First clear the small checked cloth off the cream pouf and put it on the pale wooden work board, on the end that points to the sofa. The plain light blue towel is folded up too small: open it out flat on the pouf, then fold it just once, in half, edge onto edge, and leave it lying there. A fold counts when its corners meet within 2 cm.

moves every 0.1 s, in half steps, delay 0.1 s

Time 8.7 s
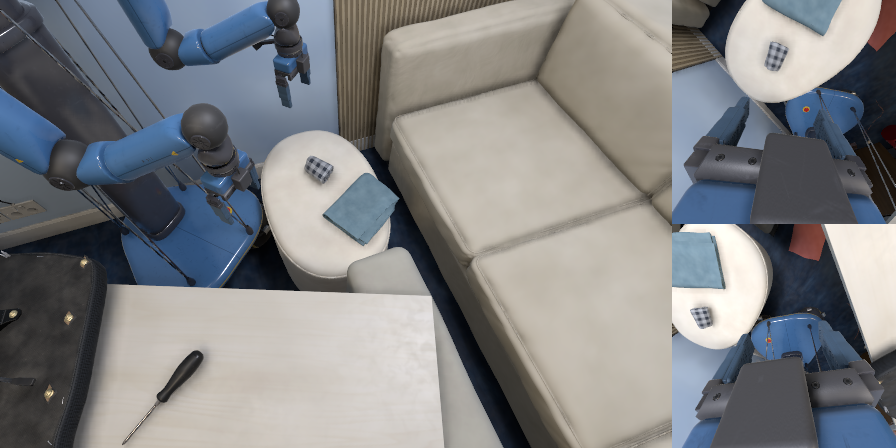C560 R440667361500600500455500411094e364633363 L465673457500600500455500411094e388638460

hold
E490500
E467500
E441500
E427500
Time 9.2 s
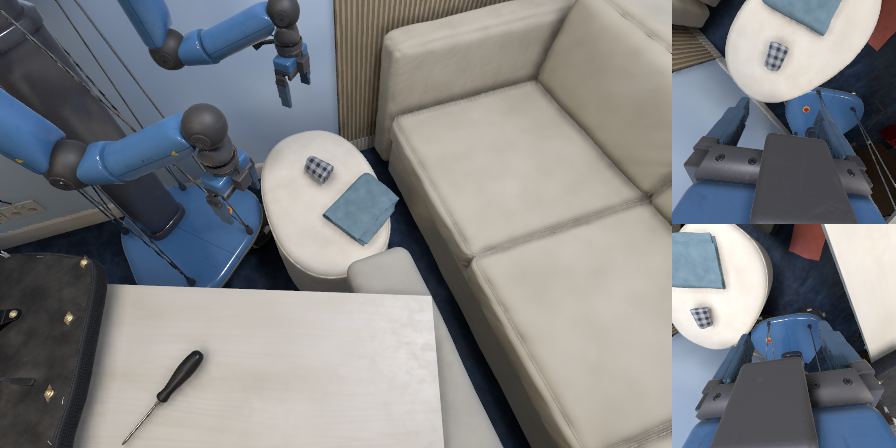C560 R440667361500600500455500411094e364633363 L465673457500600500454500411094e388638460

E435500
hold
hold
hold
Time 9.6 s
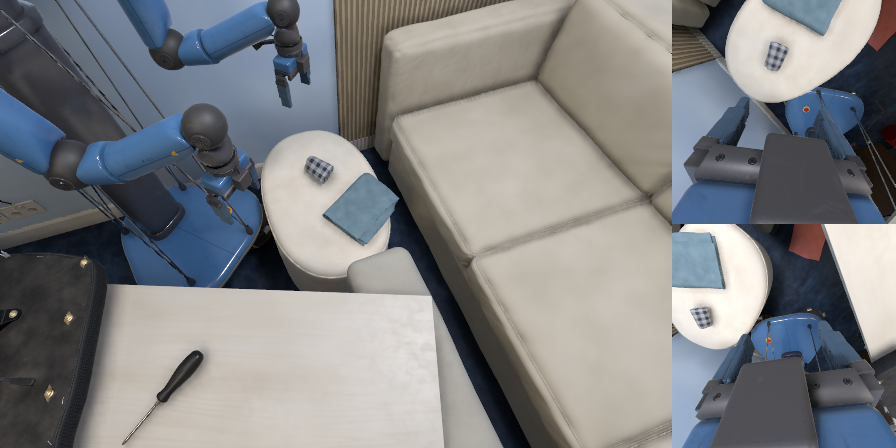C560 R440667361500600500455500411094e364633363 L465673457500600500454500411094e388638460

hold
hold
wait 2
R498500501500496500500 L501498502497502497500
R497502503500492500500 L502494506495502494500
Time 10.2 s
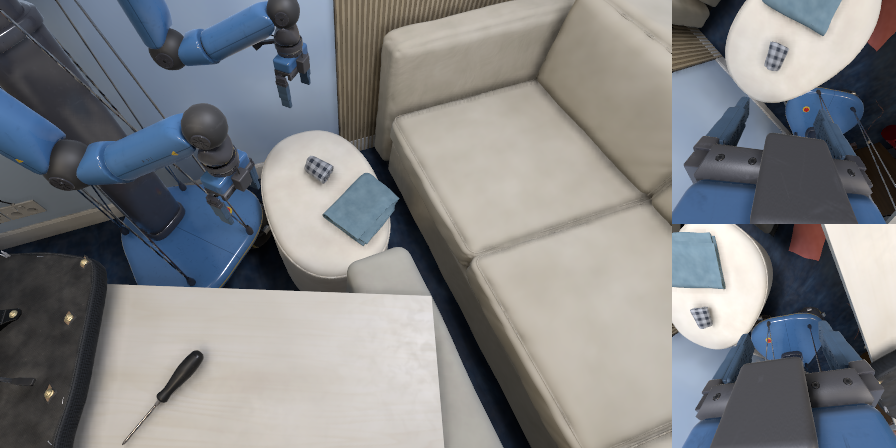C560 R440667361500600500455500410094e364633363 L465673457500600500454500411094e388638460

R495502504499484498500 L505490509494504490500
R492504507500476497500 L505486512491508484500
R492506509499470496500 L507482515487510479500
R491506511499466496500 L510480518485510476500
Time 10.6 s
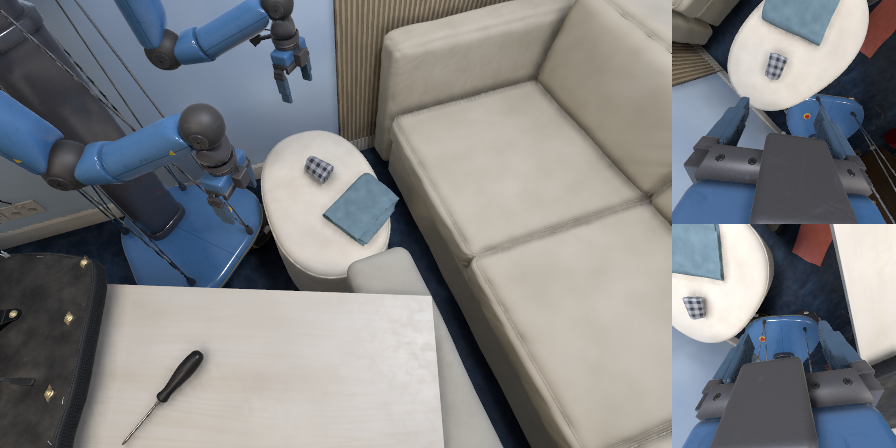C560 R439668362501600500469500405094e362634363 L466671459510599494450499413094e385638460

R491506511499464496500 L510478521484512475500
R491508511499462496500 L511478519484512475500
R491506511497462497500 L511478519484512475500
R491508511499464498500 L510478518484512475500
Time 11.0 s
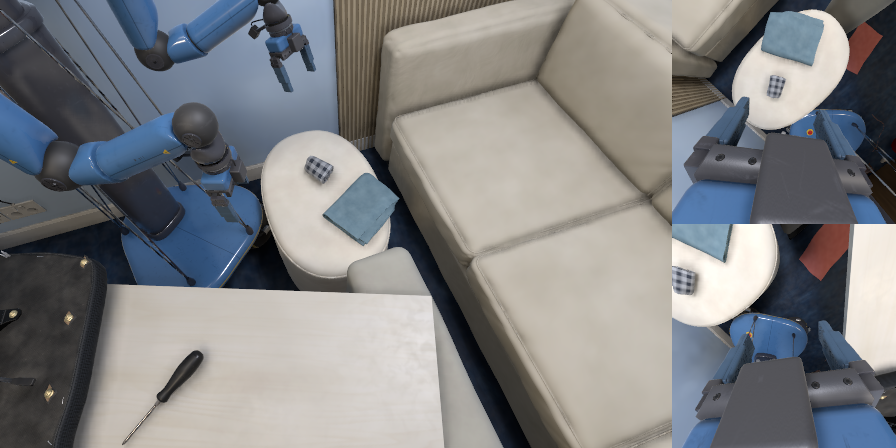C560 R437670365505600500497500400094e358635364 L468666463527594479442499418094e379638459

R492506509500470497500 L507480515486510478500
R494504508500476497500 L506482513488508484500
R495504507499482498500 L503488510492506488500
R498502504499488498500 L504494507495504491500
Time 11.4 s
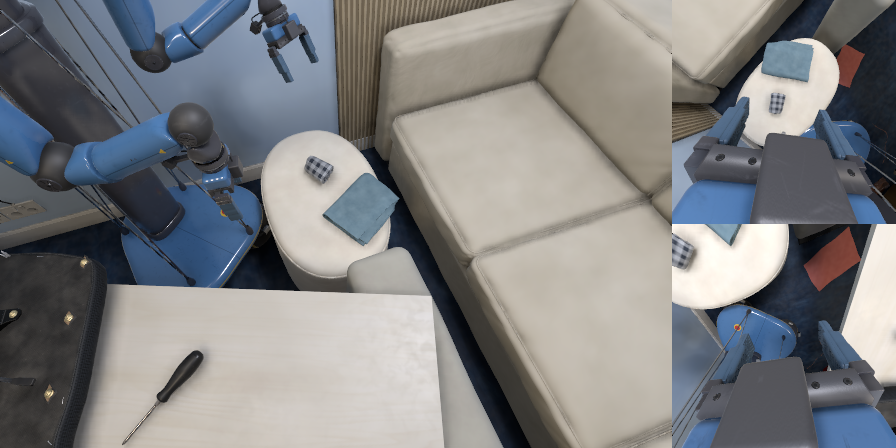C560 R435671367506600500518499402094e355636364 L470662467539586468436500423094e377638457

R498500501
L500498500
hold
hold
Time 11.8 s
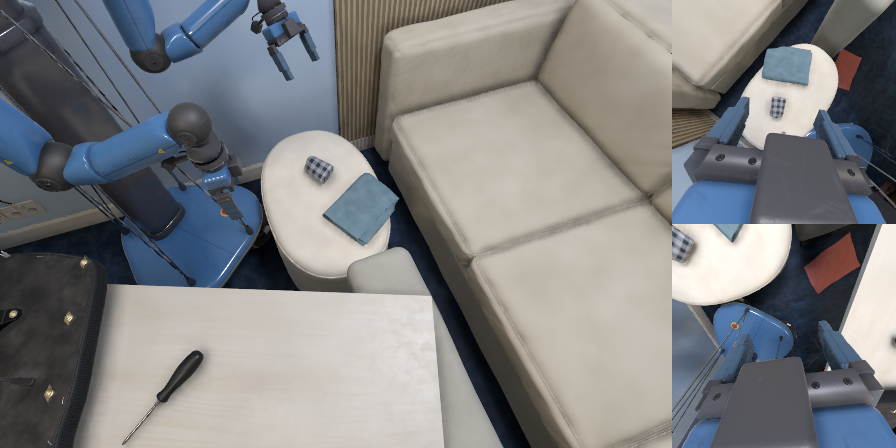C560 R435671367507600500522498402094e354636364 L470662467541585466435500424094e377638457

R500500500
R500504500 L500504500
R500510500e500510500 L500510500e500510500
R500516500e500518500 L500516500e500520500
R500522500e502526499 L500522500e501526502
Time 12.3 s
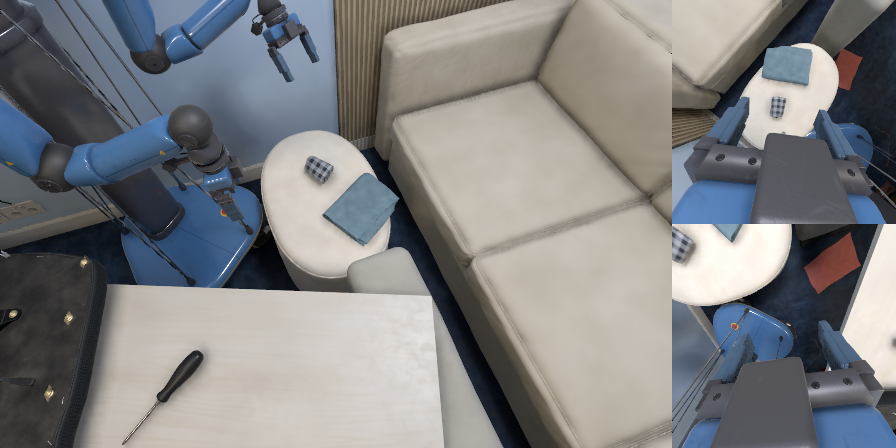C560 R435673367507600500522498402094e354637364 L470663467541585466435500424094e377639457

R500528500e500530500 L500528500e500530500
R500534500e500536500 L500536500e500536500
R500540500e500540500 L500542500e500540500
R500546500e500542500 L500546500e499542498
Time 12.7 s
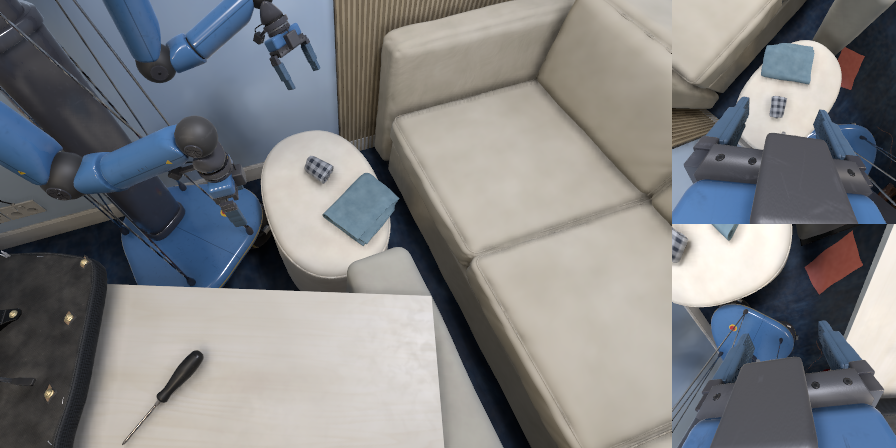C560 R435680367507600500522498402094e354643364 L470671467541585466435500424094e377645457

R500552500e497542500 L500550500e496542498
R500546500e497542500 L500546500e499540498
R500540500e500540500 L500542500e499540498
R500538500e500540500 L500538500e500540500
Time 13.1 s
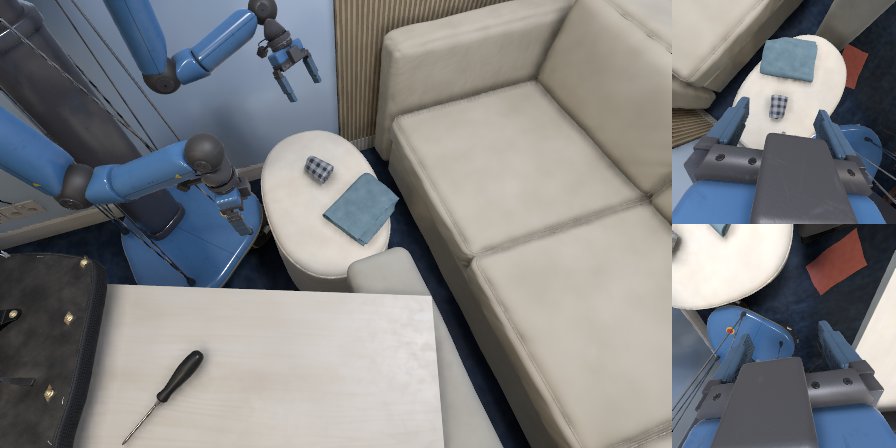C560 R435691367507600500522498402094e354653364 L470681467541585466435500424094e377654457

R500540500e500540500 L498538501e500540500
R500540500e500540500 L500538500e500540500
R500538500e500540500 L500538500e500540500
R500538500e500540500 L500540500e500540500
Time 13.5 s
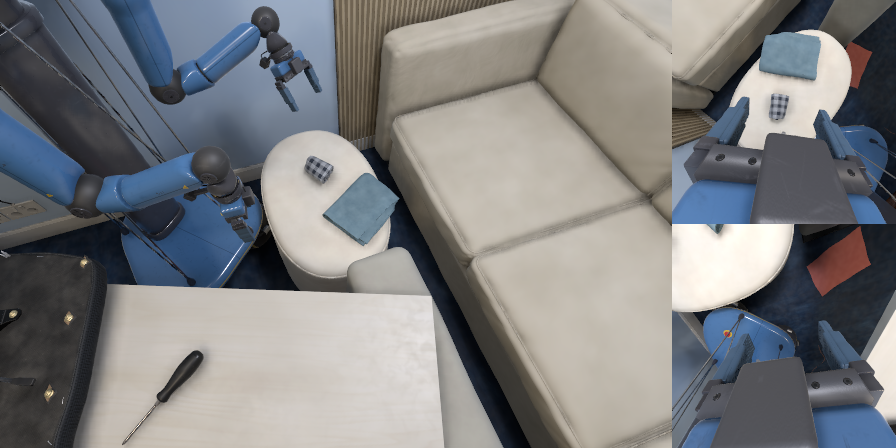C560 R435700367507600500522498402094e354662364 L470690467541585466435500424094e377663457

R500538500e500540500 L500538500e500540500
R500536500e500540500 L500536500e500540500
R500540500e500540500 L500540500e500540500
R500540500e500540500 L500540500e500540500
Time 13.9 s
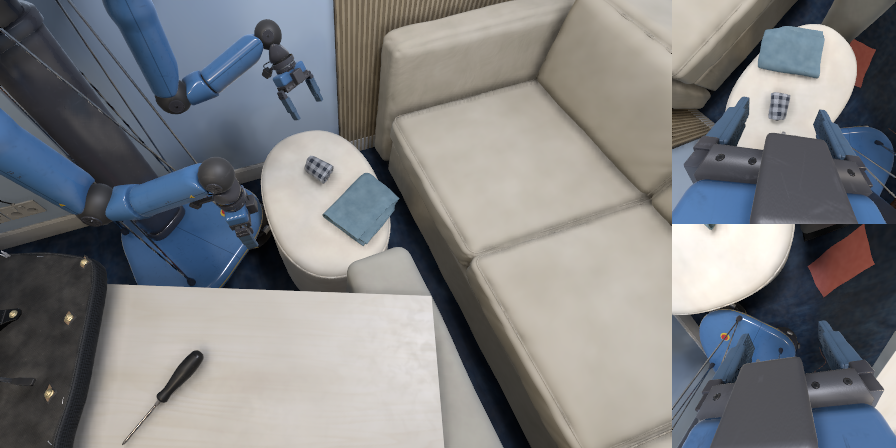C560 R435708367507600500522498402094e354670364 L470699467541585466435500424094e377672457

R498538501e500540500 L499538498e500540500
R500536500e500540500 L500538500e500540500
R500542500e500540500 L500542500e500540500
R500542500e500540500 L500540500e500540500
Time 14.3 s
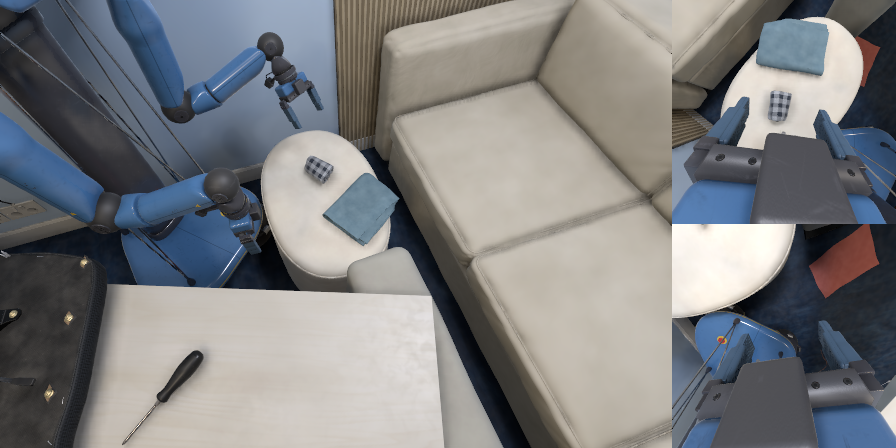C560 R435717367507600500522498402094e354679364 L470708467541585466435500424094e377681457

R500540500e500540500 L500538500e500540500
R500538500e500540500 L498538501e500540500
R500536500e500540500 L500538500e500540500
R500540500e500540500 L500540500e500540500
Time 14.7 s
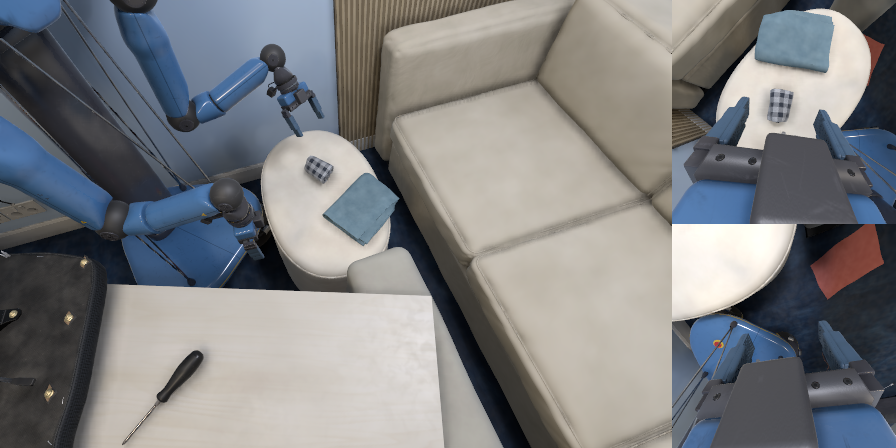C560 R435726367507600500522498402094e354688364 L470717467541585466435500424094e377690457

R500540500e500540500 L500540500e500540500
R500538500e500540500 L500538500e500540500
R500538500e500540500 L500538500e500540500
R500540500e500540500 L500540500e500540500
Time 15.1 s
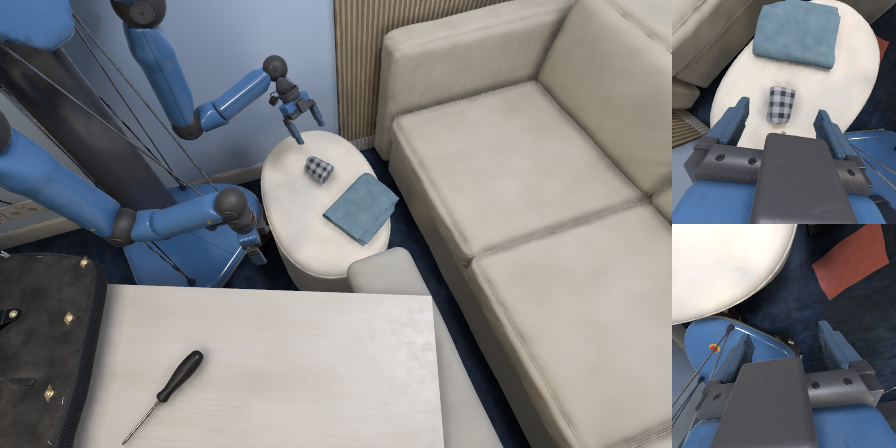C560 R435735367507600500522498402094e354697364 L470726467541585466435500424094e377699457

R500538500e500540500 L500538500e500540500
R500538500e500540500 L500538500e500540500
R500540500e500540500 L500540500e500540500
R500540500e500540500 L500540500e500540500
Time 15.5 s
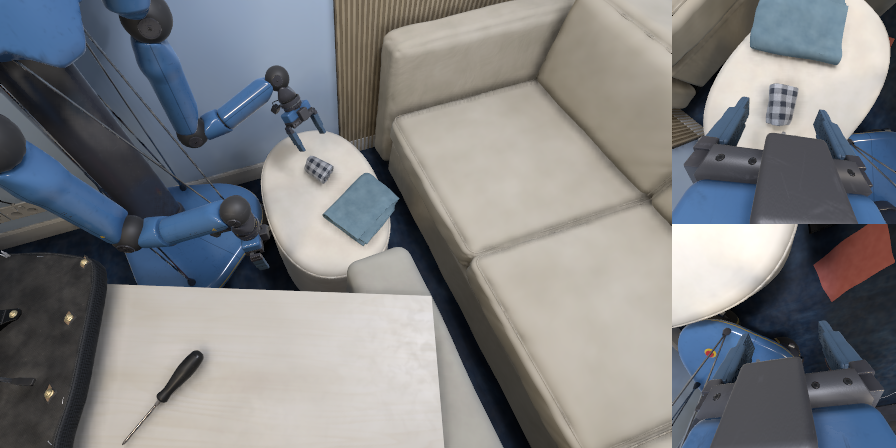C560 R435744367507600500522498402094e354706364 L470734467541585466435500424094e377708457

R498540501e500540500 L500540500e500540500
R500538500e500540500 L500540500e500540500
R500540500e500540500 L500540500e500540500
R500538500e500540500 L500538500e500540500
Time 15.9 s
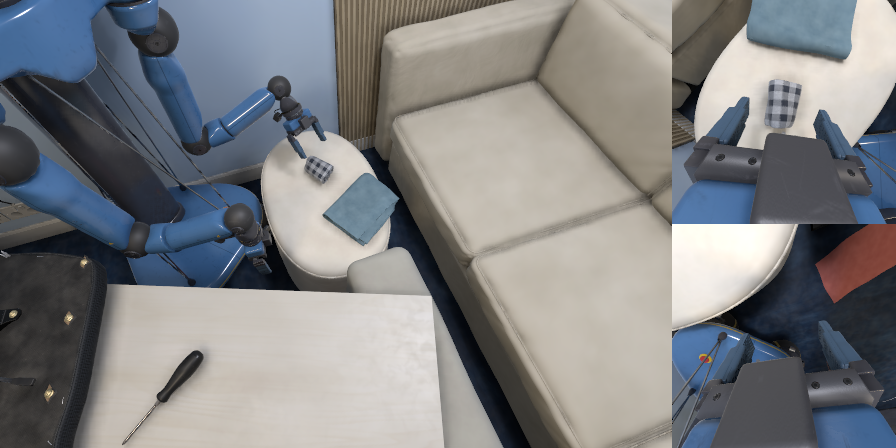C560 R435753367507600500522498402094e354715364 L470743467541585466435500424094e377717457

R500540500e500540500 L500538500e500540500
R500538500e500540500 L500538500e500540500
R500532500e502540499 L498534501e500540500
R500526500e503540500 L498526501e504540502
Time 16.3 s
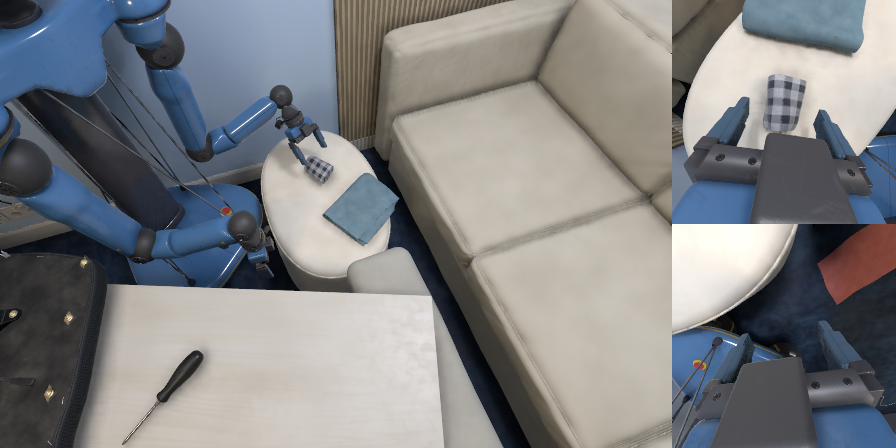C560 R435762367507600500522498402094e354724364 L470752467541585466435500424094e377726457

R500520500e503530500 L500520500e503530500
R499514498e500516500 L499514498e500516500
hold
L500502500
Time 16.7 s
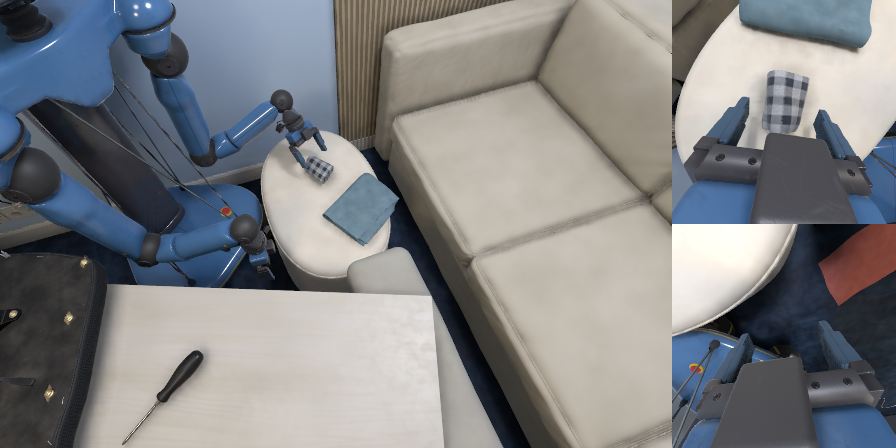C560 R435765367507600500522498402094e355730364 L470756467541585466435500424094e377732457

hold
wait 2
L503514497500500500496
L508528493
L512546490
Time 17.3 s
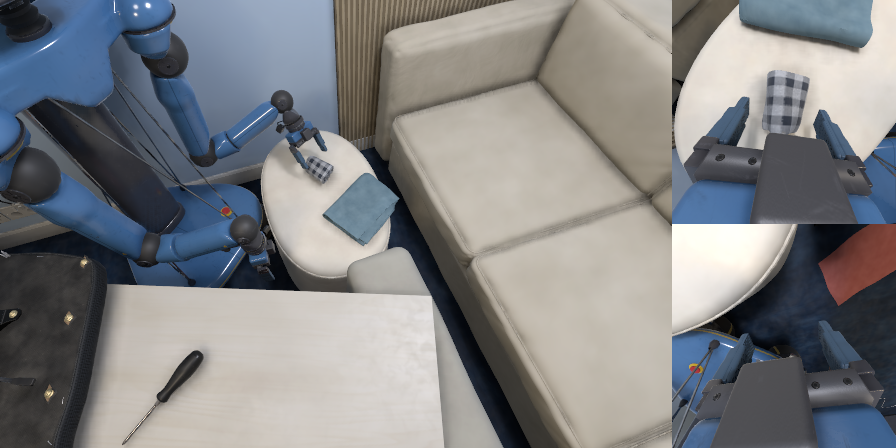C560 R435765367507600500522498402094e354730364 L471757467541585466435500424094e377732457

L514560488
L511558488
L509548492500498500500
L505532496
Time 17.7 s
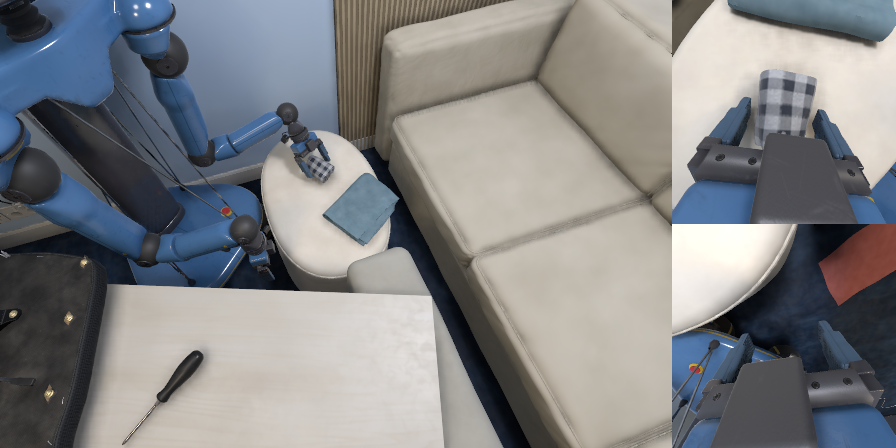C560 R435765367507600500522498402094e354730364 L473769465540585466435500424090e376732457

L503518497
L500516497
R501502502
hold
